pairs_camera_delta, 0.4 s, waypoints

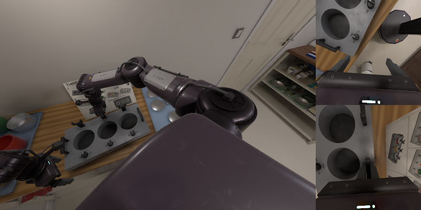R -390 64 725, -19 63 75, -44 -74 51, 11. L -415 288 463, 0 57 82, 76 53 -37, 110. Base. Head -49 55. Camera 760, 0 -57 -82

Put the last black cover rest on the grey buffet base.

R: position x=+0 y=+3 z=+3 rotation rx=+0.3 ry=-0.4 rz=+0.2 grip=+15 | L: position x=+0 y=+0 z=+0 rotation rx=+0.0 ry=+0.0 rz=+0.0 | base forward=+0 left=+0 turn_left=+0.0
